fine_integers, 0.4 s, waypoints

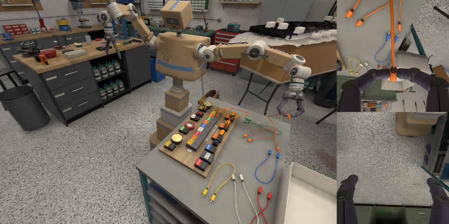R 430 -290 1221, 2 0 -100, 0 100 0, 126, tips 0 -74 146, 0 74 147. L 214 841 1050, 49 17 -86, -34 94 0, 8, tips 0 13 129, 0 -11 131. Base. Camera 1091 703 1551, -64 -48 -60, -60 80 0
43006,-29046,122110,19,31198,-24,12610,0,-7439,14612,0,7366,14673,21380,84106,104978,-4470,25673,1214,794,0,1335,12871,0,-1119,13056,0,0,0

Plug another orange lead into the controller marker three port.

42769,-29021,122179,18,31195,1,12610,0,-7436,14613,0,7361,14675,21221,84140,105011,-4472,25674,1204,0,0,501,12429,0,355,12124,1823,-99,0
